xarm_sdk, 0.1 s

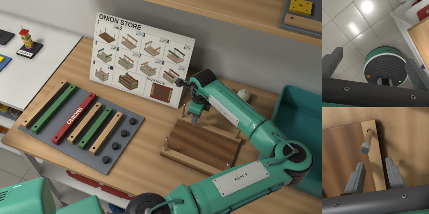R 432 -596 67, 0 0 -100, 66 -75 0, 36. L 646 250 211, 0 0 -100, 0 -100 0, 110. Base. Camera -114 -180 1060, 52 -25 -81, -40 -91 2
right.set_servo_cartesian([431.6, -596.0, 67.1, -179.9, 0.0, 41.6])
right.set_gripper_position(279)
left.set_servo_cartesian([645.7, 250.5, 211.4, -179.9, 0.1, 0.0])
left.set_gripper_position(850)
base.move(0.0, 0.0, 0.0)

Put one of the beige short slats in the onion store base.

right.set_servo_cartesian([430.6, -594.9, 112.8, -179.8, 0.0, 41.6])
left.set_servo_cartesian([645.6, 250.6, 211.5, -180.0, 0.1, 0.0])
base.move(0.0, -0.2, 0.0)
